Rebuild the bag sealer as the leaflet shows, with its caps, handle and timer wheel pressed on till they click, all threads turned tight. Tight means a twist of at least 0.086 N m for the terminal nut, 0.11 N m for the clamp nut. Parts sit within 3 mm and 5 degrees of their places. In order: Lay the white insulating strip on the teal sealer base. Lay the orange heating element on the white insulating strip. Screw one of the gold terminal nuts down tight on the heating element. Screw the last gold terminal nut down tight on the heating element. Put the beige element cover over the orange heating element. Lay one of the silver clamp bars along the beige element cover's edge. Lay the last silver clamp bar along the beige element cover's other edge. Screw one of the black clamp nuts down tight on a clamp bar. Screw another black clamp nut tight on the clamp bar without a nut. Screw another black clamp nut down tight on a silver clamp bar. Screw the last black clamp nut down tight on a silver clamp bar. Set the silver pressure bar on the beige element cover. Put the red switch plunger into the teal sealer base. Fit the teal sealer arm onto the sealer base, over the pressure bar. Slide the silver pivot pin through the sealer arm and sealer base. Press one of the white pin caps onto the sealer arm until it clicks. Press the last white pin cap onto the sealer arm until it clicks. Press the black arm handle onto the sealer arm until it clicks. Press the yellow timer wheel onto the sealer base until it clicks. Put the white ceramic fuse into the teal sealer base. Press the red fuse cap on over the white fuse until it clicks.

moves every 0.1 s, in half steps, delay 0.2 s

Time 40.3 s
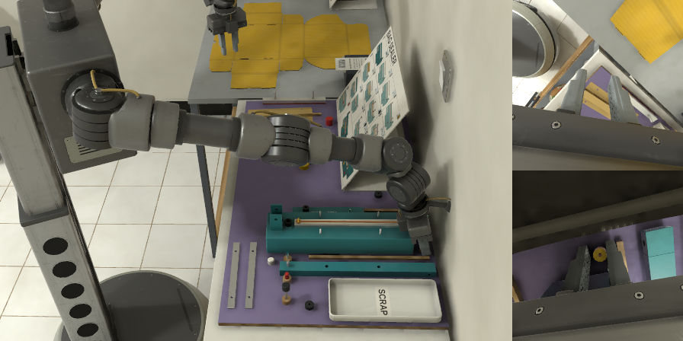C540 R586785510528596498495500400022e505700511 L465746685500600500589500545028e416642703

R500498500500500500479
hold
R500500500
hold
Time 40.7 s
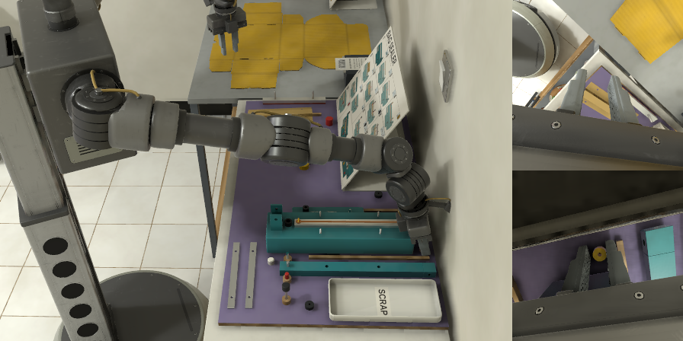C540 R586785510528596498495500400018e505700511 L465746685500600500589500545028e416642703

hold
hold
R499492498
R499480498
R497462500
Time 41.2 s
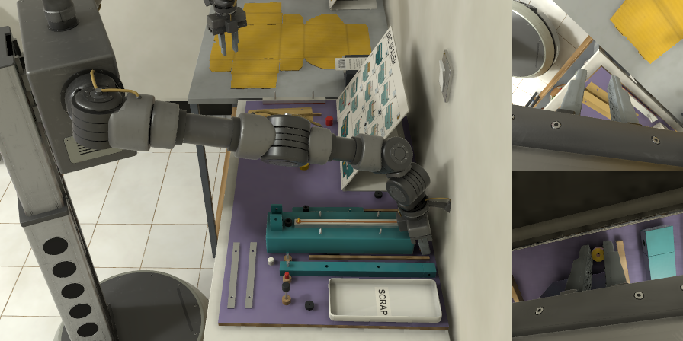C540 R586785510528596498495500400016e505700511 L465746685500600500589500545028e416642703

R492448499
R489428502500494500500
R482420507500482500500
R472426516501452502500
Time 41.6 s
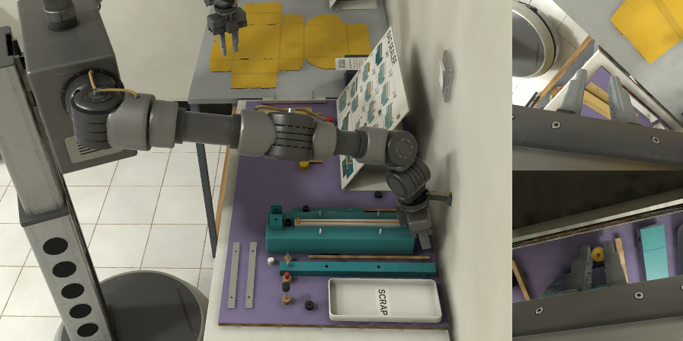C540 R586778510529596498495500400016e507692505 L465746685500600500589500545028e416642703

R460442527501422502500
R454460529501408502500e488442434
R455472531501408502500e490456455
R464484523501426502500e493476474
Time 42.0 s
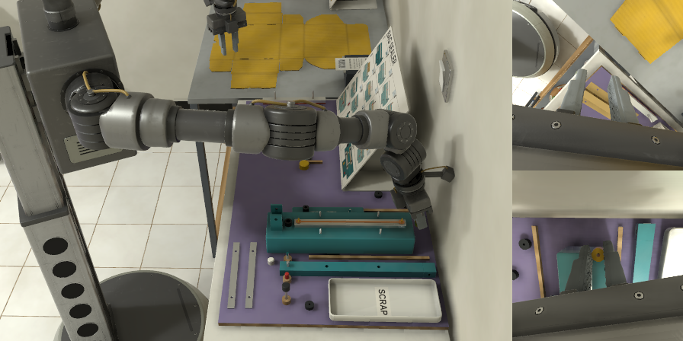C540 R581764513528596507526499403016e506677488 L465746685500600500589500545028e416642703

R476490515500452500500e495494485
R488496508500476500500e498502494
Re500504497
R498500501501498502500
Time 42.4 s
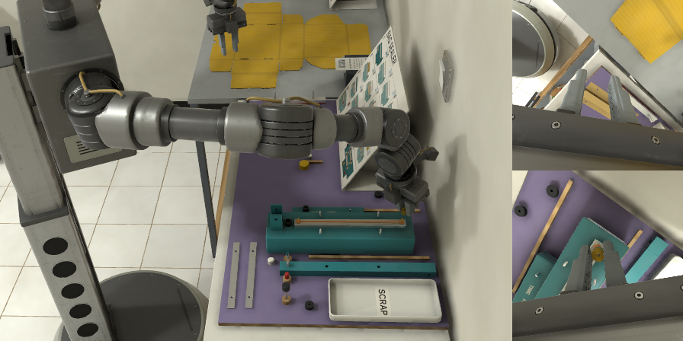C540 R573759518521596520570500429016e504671482 L465746685500600500589500545028e416642703

hold
hold
hold
R499510498
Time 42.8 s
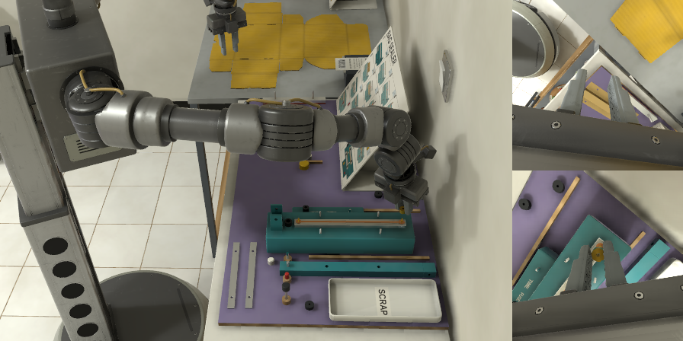C540 R573759518519596521573501432016e504671482 L465746685500600500589500545028e416642703

R499520498497500500500
R500524500
R501520502
R500516500
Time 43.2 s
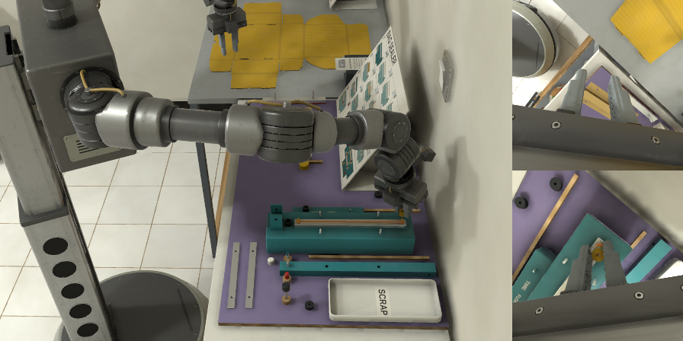C540 R573762518519596520573500432016e505672482 L465746685500600500589500545028e416642703

R499512498
R499514498
R499514498
R499510498
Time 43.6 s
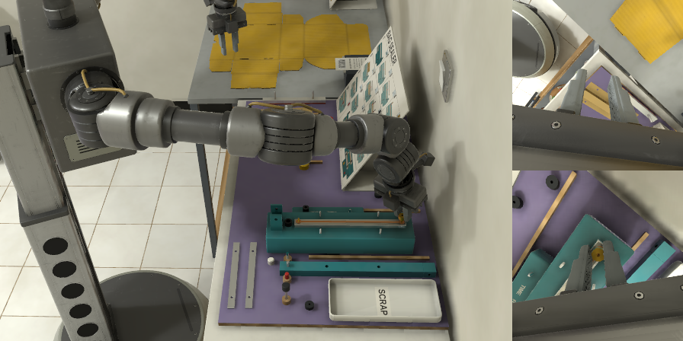C540 R573765518519596520573500432016e505675483 L465746685500600500589500545028e416642703

hold
hold
R497502500500500500510
R497502500500500500506
hold
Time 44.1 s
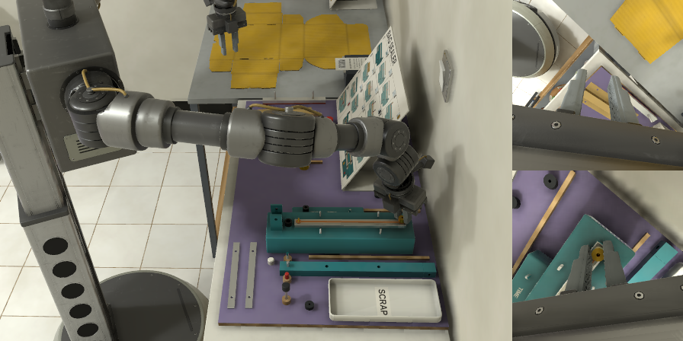C540 R573767518520596520573499432016e505676483 L465746685500600500589500545028e416642703

hold
R500496500495500504500
R499488498488500513500
R497486497480500520500
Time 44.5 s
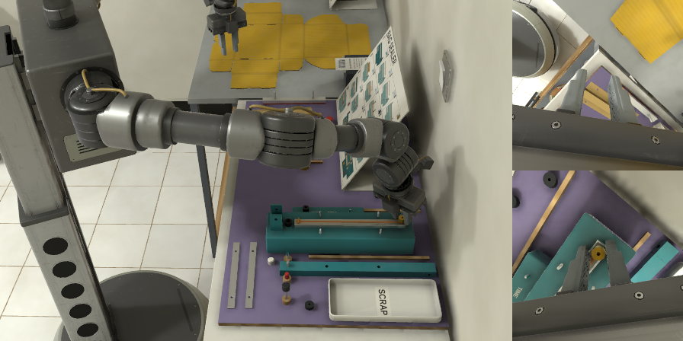C540 R573767518519596520573500432022e505676483 L465746685500600500589500545028e416642703

R496492495476500524500
R495500494471500525500e504540655
R498496501480500517500e497546625
R501492507490500506500
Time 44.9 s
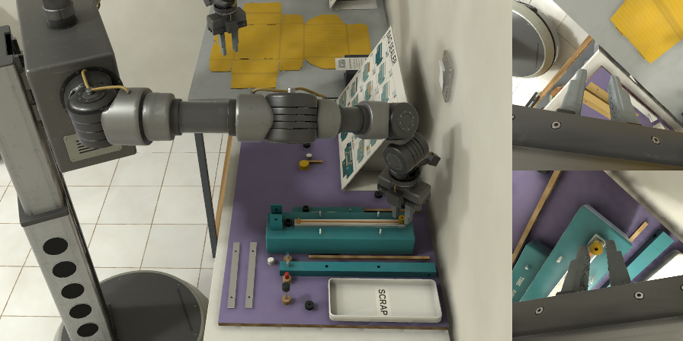C540 R572766517505600507573501432022e507676499 L465746685500600500589500545028e416642703

hold
hold
hold
hold
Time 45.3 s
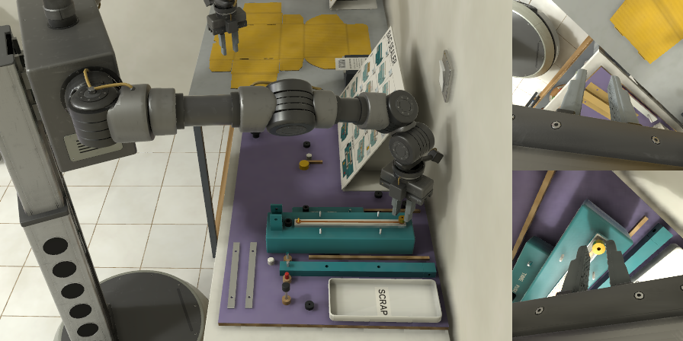C540 R572765518500600500573500432022e507682515 L465746685500600500589500545028e416642703

R500502500500454500500
R500502500500410500500
R499500498500388500500e501486489
R500498500500388500500e498500501
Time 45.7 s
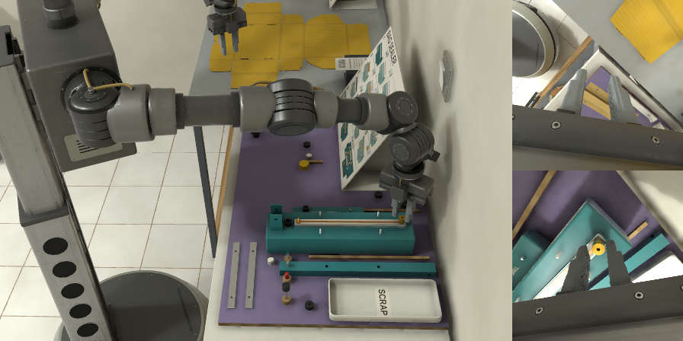C540 R572765517500600500586500449022e507681514 L465747685500600500589500545028e416642703

R500500500500388500500e500502500
R500500500500388500500e502500499
R500500500500388500500e500502500
R500502500500394500500e501502502
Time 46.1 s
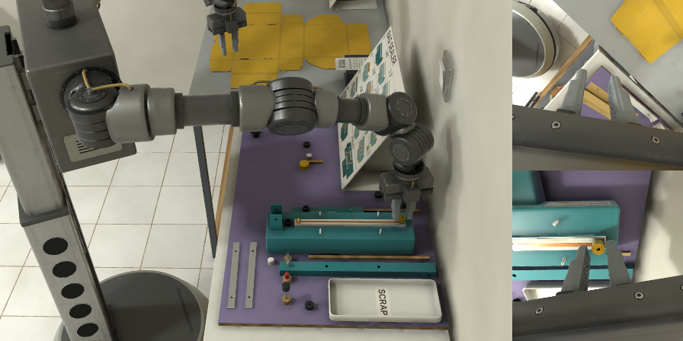C540 R572765517500600500597500526022e507679513 L465746685500600500589500545028e416642703

R500510500500432500500
R500516500500474500500
R498516501
R500506500500500500478
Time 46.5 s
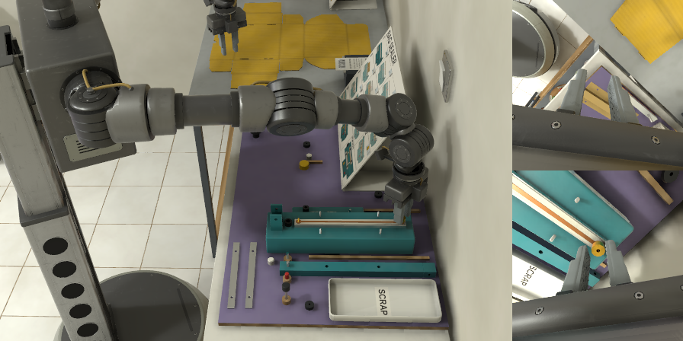C540 R572766517500600500565500576022e507680513 L465746685500600500589500545028e416642703

hold
hold
hold
hold
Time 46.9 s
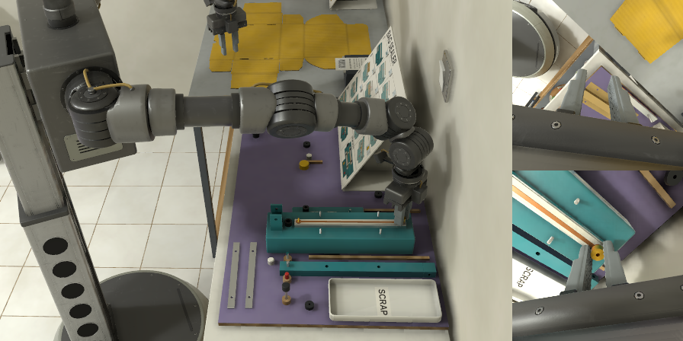C540 R572768518500600500565500576016e507681513 L465746685500600500589500545028e416642703

hold
R499498498500548500500
R499498498500594500500e495542534
R499498498500618500500e495534528
R499498498500620500500e496518514
R499498498500618500500e498506504
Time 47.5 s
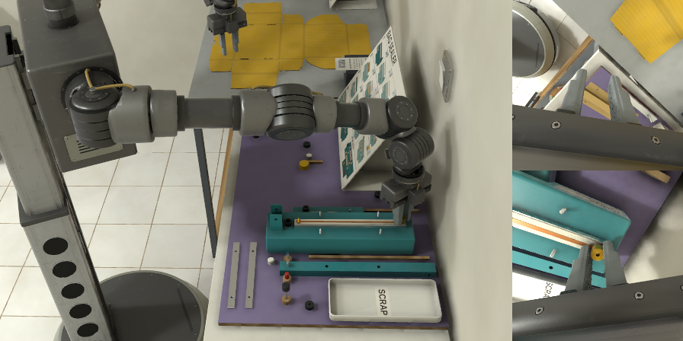C540 R572768518500600500590500543016e507685516 L465746685500600500589500545028e416642703

R499498498500620500500e501500502
R499498498500620500500e500500500
R497498500500618500500e500500500
R497498500500620500500e500500500
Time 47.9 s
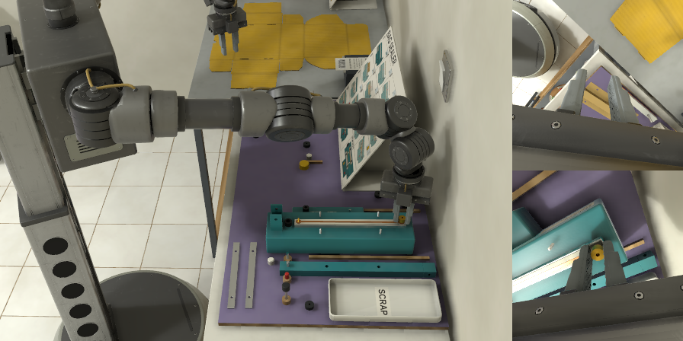C540 R572768518500600500592500461016e506687518 L465746685500600500589500545028e416642703

R496498498500618500500e500500500
R496498498500620500500e500500500
R496498498498620501500e498504504
R497498500498620501500e497506505
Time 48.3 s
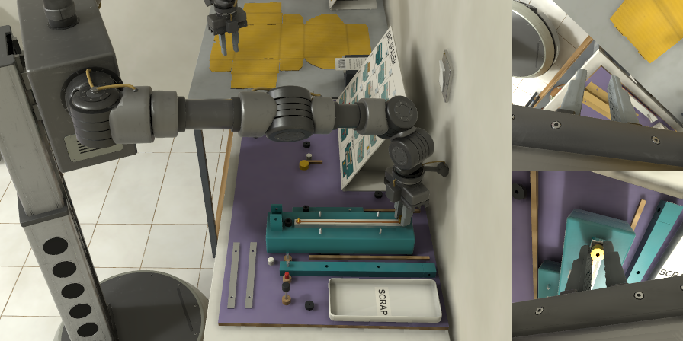C540 R572768517501600500531500405016e506688518 L465746685500600500589500545028e416642703

R497498500500612500500
R496498501500570500500
R496498501500528500500
hold
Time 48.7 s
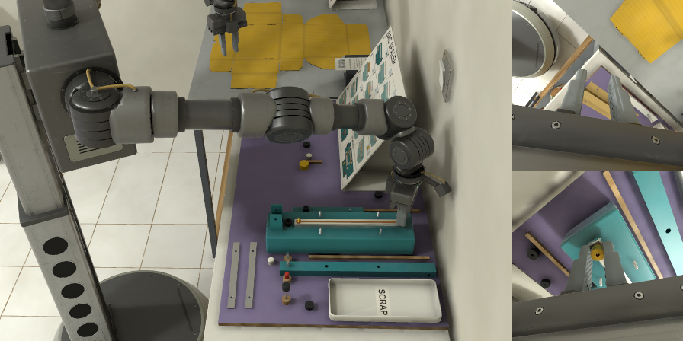C540 R572768517500600500454500411016e506689519 L465746685500600500589500545028e416642703

hold
R496498501501500502510
R496498501501500502506
R496498501500498500500
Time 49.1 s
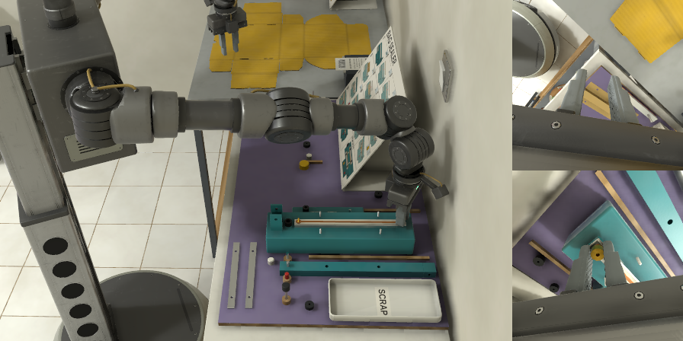C540 R572768517500600500448500414016e506690520 L465746685500600500589500545028e416642703

hold
R498498501500490500500
R500500500500452500500
R502500499500410500500
